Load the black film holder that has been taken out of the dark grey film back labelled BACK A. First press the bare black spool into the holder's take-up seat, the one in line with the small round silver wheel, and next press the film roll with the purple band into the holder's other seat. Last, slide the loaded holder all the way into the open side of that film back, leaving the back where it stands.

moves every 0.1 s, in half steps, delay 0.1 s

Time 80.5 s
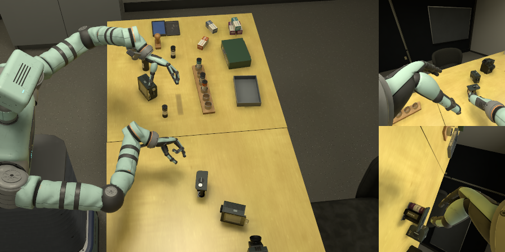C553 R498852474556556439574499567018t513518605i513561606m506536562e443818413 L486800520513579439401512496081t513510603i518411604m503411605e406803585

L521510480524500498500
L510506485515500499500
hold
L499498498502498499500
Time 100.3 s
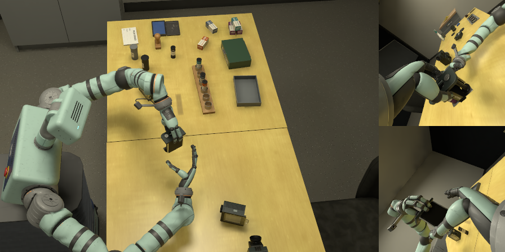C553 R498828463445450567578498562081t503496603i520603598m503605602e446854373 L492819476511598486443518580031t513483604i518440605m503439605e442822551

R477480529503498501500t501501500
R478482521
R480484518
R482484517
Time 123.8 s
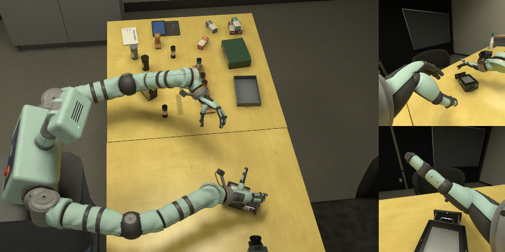C553 R567865446545566560586486452064t604516534i519595602m504590605e459838400 L529833501501574432404521521062t513498605i517424606m503424605e443837556

Ri500487503
Ri500487502
Ri499487502
Ri499490501
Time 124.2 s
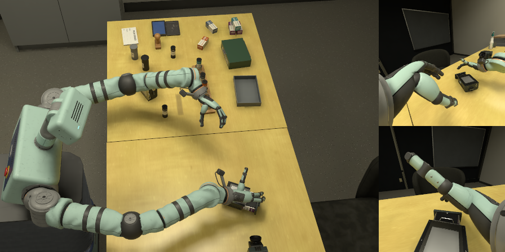C553 R567865446545566560586486452056t604516534i518578606m504590605e459838400 L529833501501574432404521521062t513498605i517424606m503424605e443837556

Ri500492500
hold
Ri500497499
Ri500498499
hold
Ri500496500
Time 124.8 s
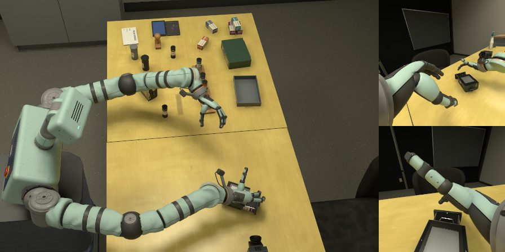C553 R567865446545566560586486452050t604516534i518566605m504590605e459838400 L529833501501574432404521521062t513498605i517424606m503424605e443837556

hold
hold
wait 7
R495504503
R496512505
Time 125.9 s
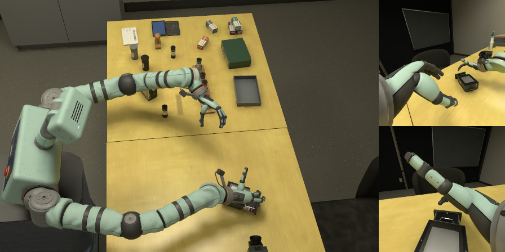C553 R567866446545566560586486452048t604516534i518563605m504590605e459838400 L529833501501574432404521521062t513498605i517424606m503424605e443837556

R496520505
R495524507
R495520507
R494516506
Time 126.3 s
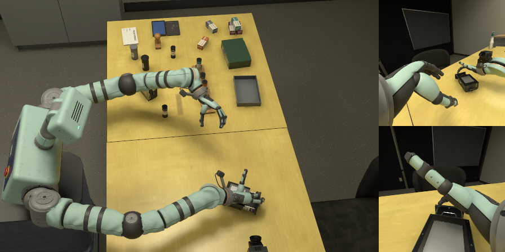C553 R567871448545566560586486452048t604516534i518563605m504590605e459841402 L529833501501574432404521521062t513498605i517424606m503424605e443837556

R490510503
R486504503
R484500504
R482498505
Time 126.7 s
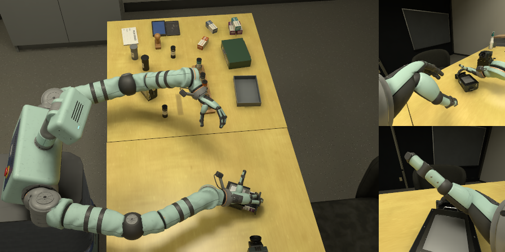C553 R566873449545566560586486452049t604516534i518563605m504590605e459842401 L529833501501574432404521521062t513498605i517424606m503424605e443837556

R482496505m500499500
R482496505i499499500m500498501
R482498505m499497501
R484498504
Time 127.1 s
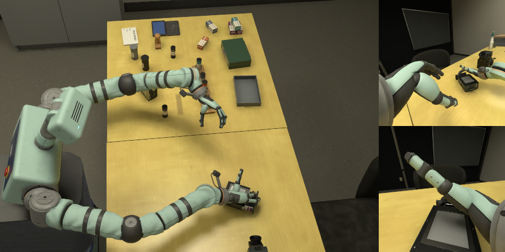C553 R563873450545566560586486452049t604516534i518563605m504590605e458842398 L529833501501574432404521521062t513498605i517424606m503424605e443837556

R486498503
R489498504i500499499m500497500
hold
Ri500499499m501498499
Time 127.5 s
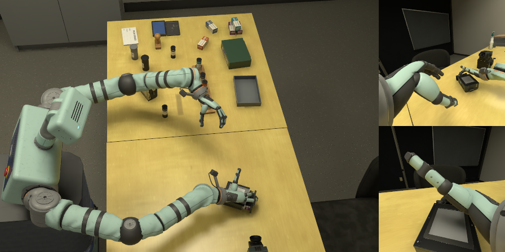C553 R562873450545566560586485452048t604516534i518563605m503589605e458842396 L529833501501574432404521521062t513498605i517424606m503424605e443837556

Rm502499500
Ri500500501m502500500
Ri500499501
R494496501500498500500i500498501m500500501
R491496500500496500500m498500501
R490494499500494500500i499497500m497500501
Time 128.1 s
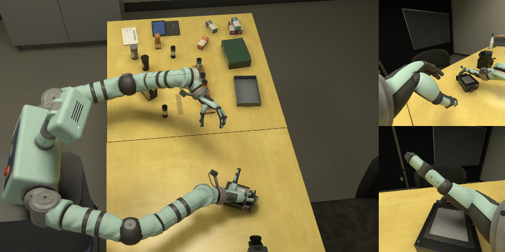C553 R561874451544566560587486453049t604516534i518564606m505590605e458842396 L529833501501574432404521521062t513498605i517424606m503424605e443837556

R488494500500492500500m498500500
R487496501500490500500i499497499m500500499
R487496501500490500500
R487496501500490500500i500499499m501500500
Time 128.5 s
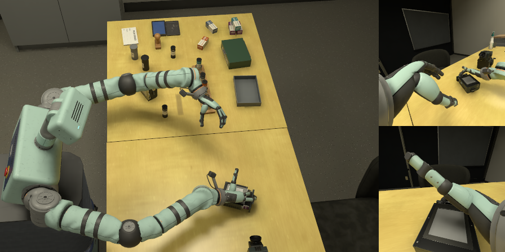C553 R560873451540567563590486458048t604516534i517562606m503590605e457841394 L529833501501574432404521521062t513498605i517424606m503424605e443837556

R486496499500490500500
R486496499500490500500i501500499
R485496501500490500500i501500499
R485496501499490498500i501500500
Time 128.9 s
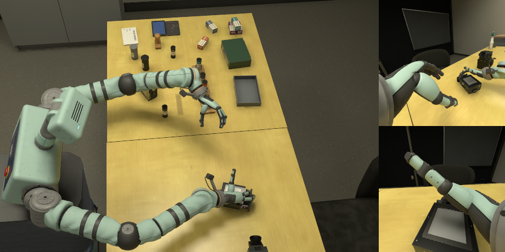C553 R557873451534567566593486467049t604516534i518564605m503590605e456841391 L529833501501574432404521521062t513498605i517424606m503424605e443837556

R487496501500490500500i500499501
R488496500500492500500i499497501m500499500
R489496501500494500500i499496501m500498500
Ri498495500
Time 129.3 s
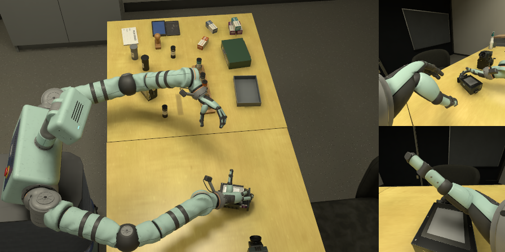C553 R556873451530567568595485472049t604516534i518564606m503590605e456840390 L529833501501574432404521521062t513498605i517424606m503424605e443837556

Ri498495500
Ri499496499m500500499
Ri500498499m500501500
Ri501502499m500501500
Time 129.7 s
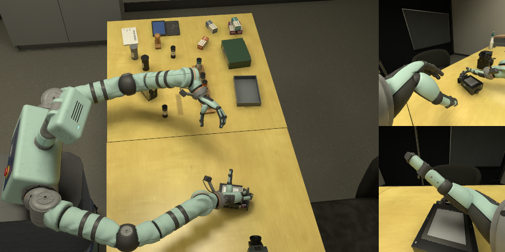C553 R556873451530567568595486473047t604516534i517562606m504589605e456840390 L529833501501574432404521521062t513498605i517424606m503424605e443837556

Ri502504499
R496496500i502504499
R496492500
R496486502i500499500
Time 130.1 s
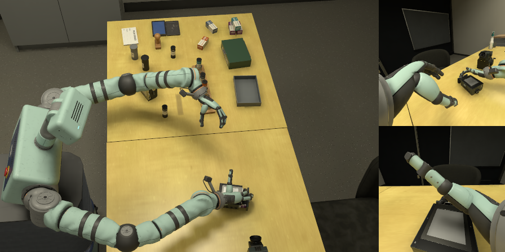C553 R556873451530567568595486473049t604516534i519565605m504590605e456840390 L529833501501574432404521521062t513498605i517424606m503424605e443837556

R498478501i499498501
R496474502496500500500
R492472502489500501500
R487476505481500503500
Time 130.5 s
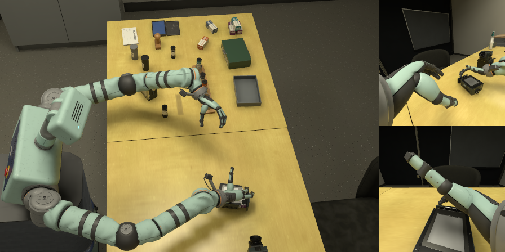C553 R556868451529569566595485473049t604516534i518564605m504590605e456837390 L529833501501574432404521521062t513498605i517424606m503424605e443837556

R486484508472500506500
R484488509467500507500
R484488509464500506500
R484490509464500506500
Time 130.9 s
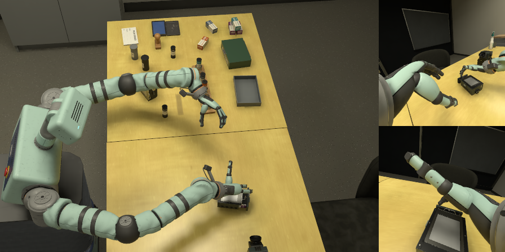C553 R553867452525584548596484477049t604516534i518564605m504590605e457829395 L529833501501574432404521521062t513498605i517424606m503424605e443837556

R484490509465502508500
R486492508465502508500
R486492508465500508500
R487494509464500506500
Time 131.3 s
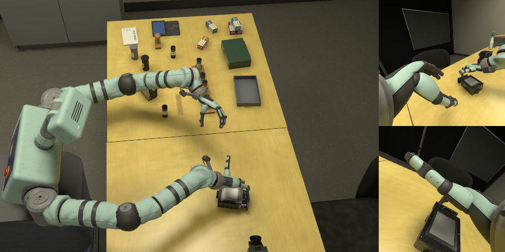C553 R551866453521594527597484480049t604516534i518564605m504590605e457824401 L529833501501574432404521521062t513498605i517424606m503424605e443837556

R487496509464500506500
R486496508465500508500
R488496507467500507500
R489496506473500506500
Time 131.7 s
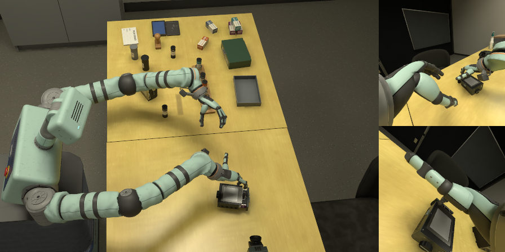C553 R549866454516599501598485485049t604516534i518564605m504590605e458820411 L529833501501574432404521521062t513498605i517424606m503424605e443837556

R490496503481500503500
R494496501491500500500
hold
hold
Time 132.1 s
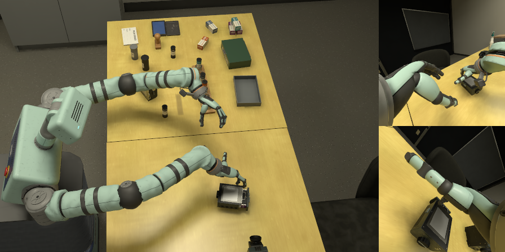C553 R548866455514599489598485487049t604516534i518564605m504590605e458819418 L529833501501574432404521521062t513498605i517424606m503424605e443837556

hold
hold
R496498497
hold
R496498497
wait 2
Rt498496508i500509501m500495500
Rt486485533i500522500m500501500
Rt466476550i500526496m500508497
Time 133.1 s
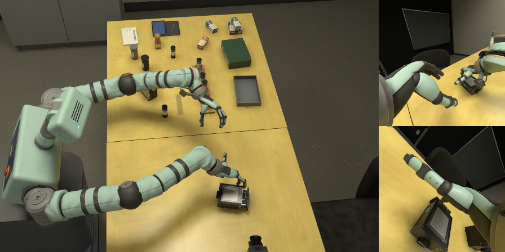C553 R548866454514599490598485487052t603513540i518569606m504587605e458819417 L529833501501574432404521521062t513498605i517424606m503424605e443837556

Rt446473549i500527490m500513493
Rt434475530i500522488m500517489
Rt441478507i500517489m500511491
Rt465485496m500507494
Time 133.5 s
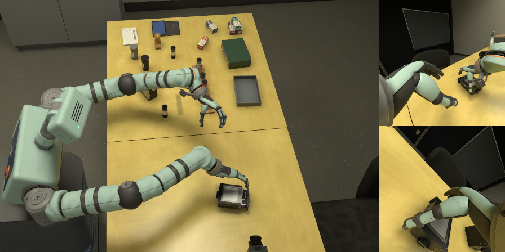C553 R548866454514599490598485487081t531477595i518604595m503605595e458819417 L529833501501574432404521521062t513498605i517424606m503424605e443837556

Rt483492494i500507494m500506495
Rt496495496i500504497
Rt496499498m500503498
hold
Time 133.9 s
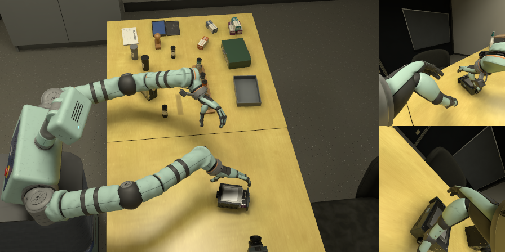C553 R548866454514599490598485487081t515469591i518610590m503610591e458819417 L529833501501574432404521521062t513498605i517424606m503424605e443837556

Rt498503501i500496503m500497503
R497500499t499508506i500490507m500491507
R499506498498502501500t500508507i500497503m500498502
R499512498t500503502i500498501m500500499
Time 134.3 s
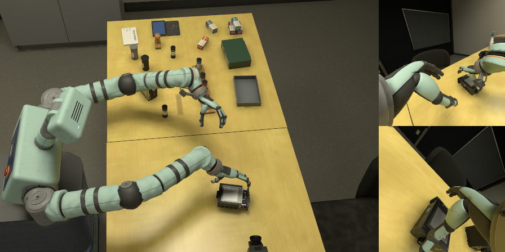C553 R548867454513599489598485487081t513474593i518604594m503605595e458819418 L529833501501574432404521521062t513498605i517424606m503424605e443837556

R499514498t500497498i500498501m500498502
R500514500t500499500i500495504m500495504
R497512499t500501501i500497503
R497510499t500503502i500497503m500496503
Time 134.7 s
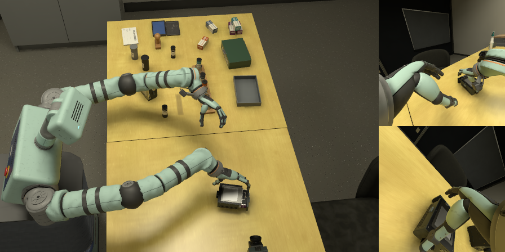C553 R549871454513599489598486486081t513475595i518601597m503602598e458822419 L529833501501574432404521521062t513498605i517424606m503424605e443837556

R496508497t500504502m500497502
R495506498t500504502i500498501
R495502498i500496501m500498500
Rt500508504i500492503m500496502
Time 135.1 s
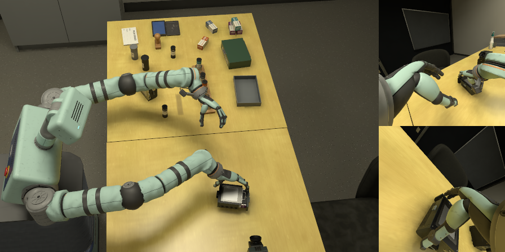C553 R549873454513599489598486486081t513479597i518598599m503599599e459823419 L529833501501574432404521521062t513498605i517424606m503424605e443837556

Rt500501501i499500500m500501500
Rt500503502i500499501m500499501
Rt500497499i500504498m500502499
hold
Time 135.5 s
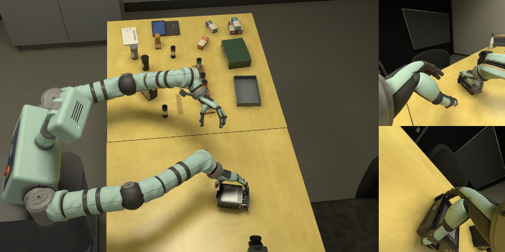C553 R549873454513599489598486486081t513482599i518596600m503598600e459823419 L529833501501574432404521521062t513498605i517424606m503424605e443837556

hold
hold
Ri500501500
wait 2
R497496499t500503501i500496502m500497502
Rt500509505i500491506m500491506
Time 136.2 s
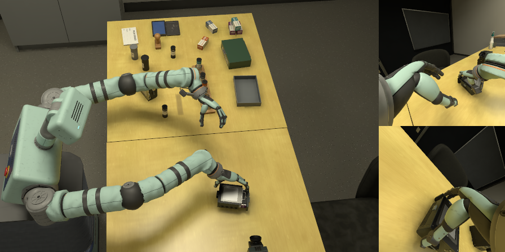C553 R549873454513599489598486486081t513480598i518598599m503599600e459823419 L529833501501574432404521521062t513498605i517424606m503424605e443837556

Rt500511505i500488506m500488505
Ri500489505m500488504
Rt500502500i500495502m500499500
Rt500505502i500499500
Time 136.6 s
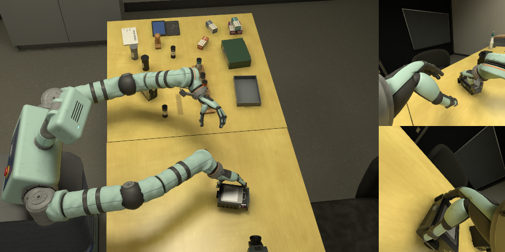C553 R549873454513599489598485486081t513488602i518589604m504590605e459823419 L529833501501574432404521521062t513498605i517424606m503424605e443837556

Rt500512503i500496501m500497500
Rt500519504i499491502m500493501
R496498497t501520504i499489503
Ri500488503m500492501
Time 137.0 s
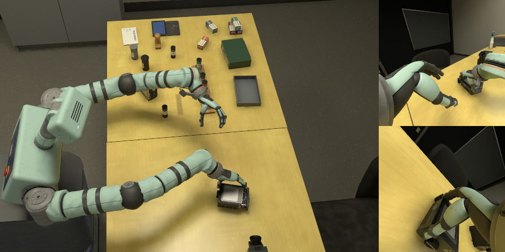C553 R549873454513599489598486486081t513491603i518589604m503591604e459823419 L529833501501574432404521521062t513498605i517424606m503424605e443837556

Rt500517503
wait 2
R496498497502500499500
R497496495506500499500
R498494492511500499500
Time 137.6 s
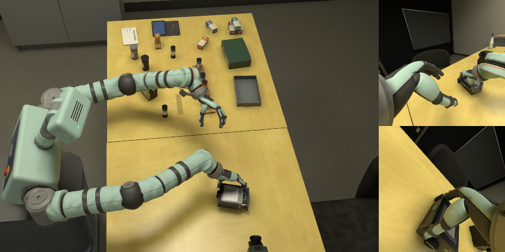C553 R549873454513599489598486486081t513491603i518589604m503591604e459823419 L529833501501574432404521521062t513498605i517424606m503424605e443837556

R499490489514500497500
R497486486519500497500
R496486484523502496500t499521503i499485503m500489501
R498488480526502497500t499512501i500492501m500494501
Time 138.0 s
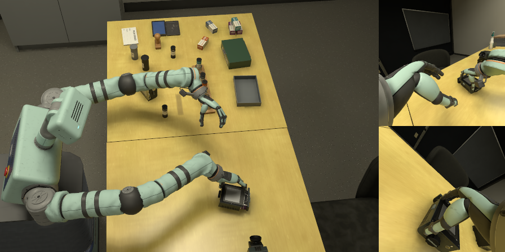C553 R549871453515599500598486484071t514499606i518582606m503585605e458822413 L529833501501574432405521521062t513498605i517424606m503424605e443837556

R498488480526500497500t499504500i500498500m500497500
R497486479528500496500t499498499i500503499
R497484479528502496500t499485498i500510499m500505500
R497486479528502496500t499484497
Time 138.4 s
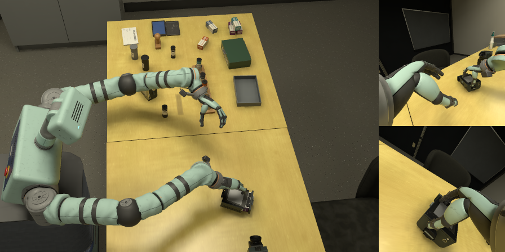C553 R550869450517597519597487480058t514506606i518576607m504579605e457823402 L529833501501574432404521521062t513498605i517424606m503424605e443837556

R498490483520500496500t499486497i500505499
R497494490510500497500t500497499
hold
Rt500503501
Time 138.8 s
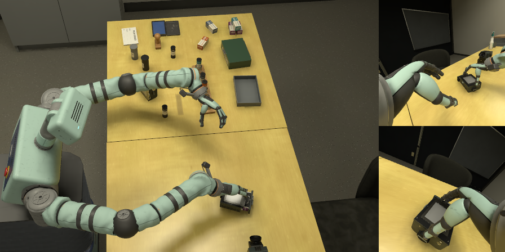C553 R550867446520592533597487477080t513492604i518584606m503584606e456824395 L529833501501574432404521521062t513498605i517424606m503424605e443837556

Rt505499500i500502500m500498500
Rt508496499i501510497m500490500
Rt508496499
Rt507497499m499492501
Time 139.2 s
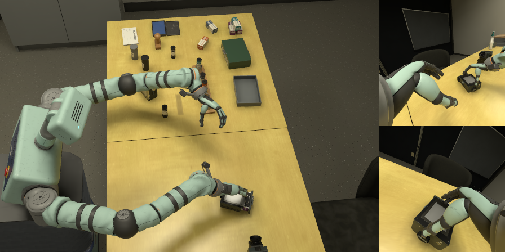C553 R550867447520592533597487478081t520490604i518591603m504576606e456824395 L529833501501574432404521521062t513498605i517424606m503424605e443837556

Rt507498499i501505498m499494501
Rt508499499i501504498m500494501
Rt509499499i500504498m500493501
Rt508500499i500504498m500493500
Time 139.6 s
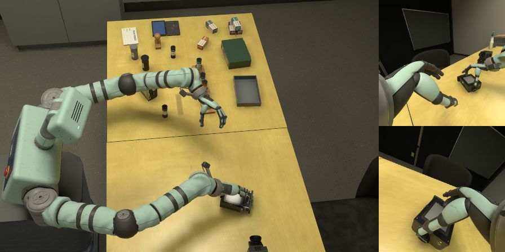C553 R550867447520592533597487478081t528488602i519595602m503570607e456824395 L529833501501574432404521521062t513498605i517424606m503424605e443837556

Rt509500499i500504498m500492500
Rt509500498i500504498m500492499
Rt509500498i500504498m500492499
Rt508500498i500504498m500493499
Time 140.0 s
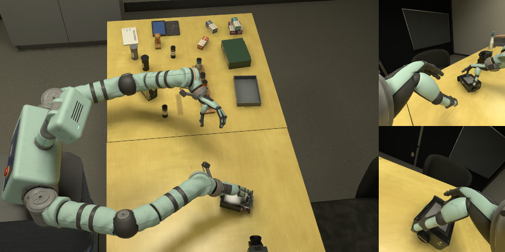C553 R550867447520592533597487478079t540488600i519600599m503559606e456824395 L529833501501574432404521521062t513498605i517424606m503424605e443837556

Rt508500497m501493499
Rt508501497
R496494502497498499500t507501497
R497492504492496498500t505500498m500499500
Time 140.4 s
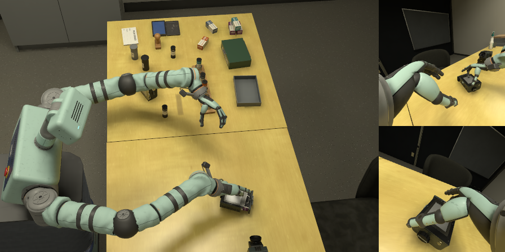C553 R550867447520592533597487478076t549489597i519603597m504553605e456824395 L529833501501574432404521521062t513498605i517424606m503424605e443837556

R500490512486492496500t504500499
R501488518479488495500t504500498
R503490521475486496500t506501498
R505494525472484495500t507501497
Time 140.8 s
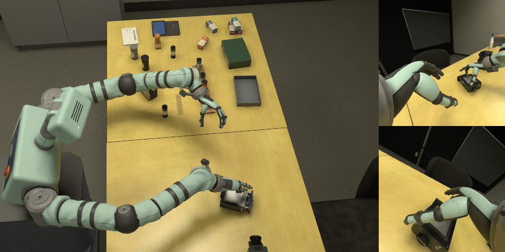C553 R551866450520596520598481489076t555489594i519603597m504552605e457823401 L529833501501574432404521521062t513498605i517424606m503424605e443837556

R506498527471484493500t506501497
R506500527471484493500t507502496
R506502524469484494500t507501496
R505502525471484493500t506501497
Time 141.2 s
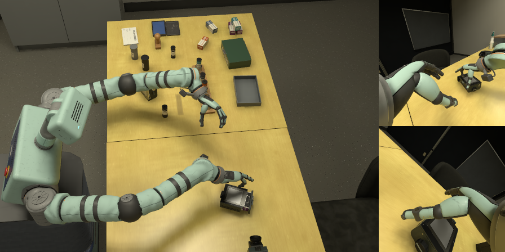C553 R553866455523597501597477506074t564491590i519603597m504552605e458823410 L529833501501574432404521521062t513498605i517424606m503424605e443837556

R504506523471482493500t506501497
R502512517471482493500t507502496
R499520510472484495500t506502496
R496526505472484495500t506502496
